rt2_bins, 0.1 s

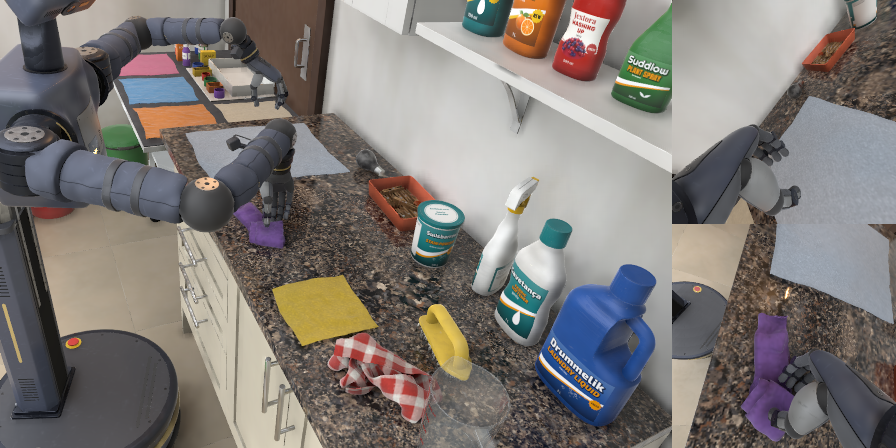R 508 -63 761, -6 -51 -86, 9 85 -51, 38, tips 15 20 124, 21 73 125, 4 73 125, -12 73 122, -28 74 109. L 517 397 866, 0 0 -100, -100 8 0, 45, tips 15 -17 124, 21 -76 125, 4 -77 125, -13 -77 122, -28 -78 109. Base. Camera 434 -1147 1509, 18 81 -56, 98 -13 12

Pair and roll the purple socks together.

0 128 128 127 142 127 128 158 128 128 128 128 128 128 128 128 128 128 128 128 128 128 128 128 128 128 128 128 128 137 128 128 128 128 128 128 128 128 128 128 128 128 128 128 128 128 128 128
